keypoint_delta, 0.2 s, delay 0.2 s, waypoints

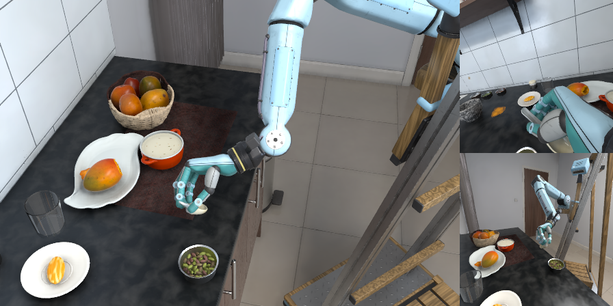R -100 793 723, -43 57 -70, -90 -20 39, 9, tips 15 31 125, 21 56 126, 4 55 125, -12 55 122, -28 51 109. Camera 953, 0 67 74, 100 1 0

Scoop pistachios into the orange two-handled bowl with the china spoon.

R496526423500465479516471471t500514496i499492497m500498499r500498499l500500500
